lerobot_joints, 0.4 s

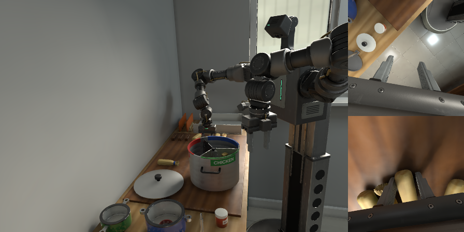R joints 83 59 -124 126 -58 -25 -86, 331 -371 27, 0 0 -100, 84 -54 0, 41. L joints 134 47 -126 128 -71 22 -105, 421 329 314, 0 0 -100, -100 0 0, 54. Torso joints 848. Base. Camera 887 1012 709, -23 -92 -31, -96 26 -9
{"right_j1.pos": 83.2, "right_j2.pos": 58.8, "right_j3.pos": -124.0, "right_j4.pos": 125.9, "right_j5.pos": -57.9, "right_j6.pos": -25.3, "right_j7.pos": -86.3, "right_grip.pos": 38, "left_j1.pos": 133.9, "left_j2.pos": 47.2, "left_j3.pos": -125.6, "left_j4.pos": 127.7, "left_j5.pos": -71.5, "left_j6.pos": 21.6, "left_j7.pos": -105.1, "left_grip.pos": 49, "t1.pos": 848.3, "forward.pos": 0.0, "left.pos": 0.0, "turn_left.pos": 0.0}

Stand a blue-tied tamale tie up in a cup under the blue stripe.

{"right_j1.pos": 83.2, "right_j2.pos": 58.8, "right_j3.pos": -124.0, "right_j4.pos": 125.9, "right_j5.pos": -57.9, "right_j6.pos": -25.2, "right_j7.pos": -86.3, "right_grip.pos": 26, "left_j1.pos": 133.9, "left_j2.pos": 47.2, "left_j3.pos": -125.7, "left_j4.pos": 127.7, "left_j5.pos": -71.5, "left_j6.pos": 21.6, "left_j7.pos": -105.2, "left_grip.pos": 49, "t1.pos": 848.3, "forward.pos": 0.0, "left.pos": 0.0, "turn_left.pos": 0.0}
